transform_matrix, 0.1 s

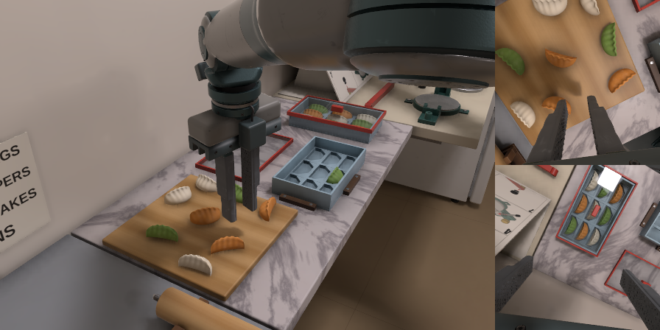R 611 -409 225, 0 0 -100, 0 100 0, 128. L 654 102 70, -2 -4 -100, -62 -78 4, 30. Camera 533 654 473, 17 -85 -50, -98 -19 0
right matrix: -1.000 0.000 -0.002 0.611 0.000 1.000 0.001 -0.409 0.002 0.001 -1.000 0.225; gripper: 0.128
left matrix: 0.786 -0.618 -0.021 0.654 -0.619 -0.785 -0.035 0.102 0.005 0.040 -0.999 0.070; gripper: 0.030

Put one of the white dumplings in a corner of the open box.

right matrix: -1.000 0.000 -0.001 0.611 0.000 1.000 0.000 -0.409 0.001 0.000 -1.000 0.225
left matrix: 0.930 -0.366 -0.003 0.686 -0.366 -0.930 -0.014 0.155 0.002 0.014 -1.000 0.065
